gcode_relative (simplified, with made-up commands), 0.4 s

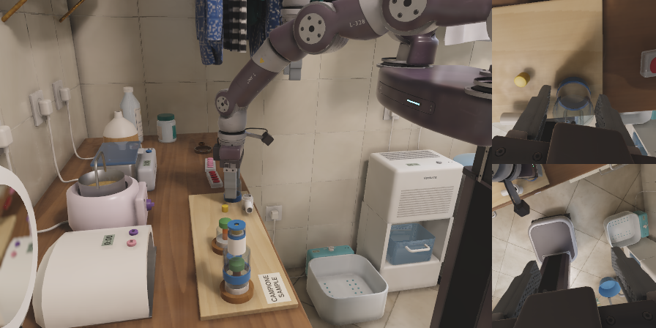R 329 -242 1120, 0 0 -100, 0 -100 0, 94. L 484 -138 841, 0 0 -100, -13 -99 0, 60. Camera 475 720 1236, -3 -93 -36, -100 3 1

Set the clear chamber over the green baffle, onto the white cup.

T2 G91 G1 X-0.7 Y0.2 Z0.8 A-0.4 B0.3 C0.0 S36.7
